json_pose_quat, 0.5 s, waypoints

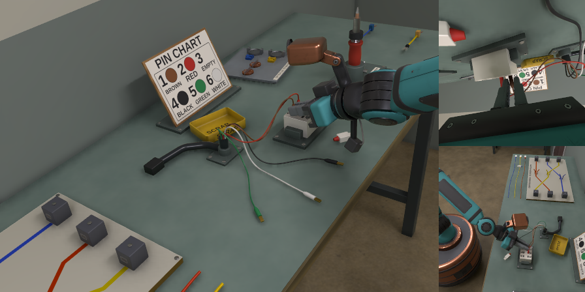R 712 -302 69, 88 -22 -42, 23 97 -3, 10. Camera 318 500 589, 50 -66 -56, -83 -55 -10
{"arm": {"position": [0.712, -0.302, 0.069], "rotation": [0.533, 0.092, 0.838, -0.075], "gripper": 0.010}}

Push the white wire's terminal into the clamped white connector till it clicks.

{"arm": {"position": [0.705, -0.301, 0.072], "rotation": [0.520, 0.093, 0.846, -0.074]}}
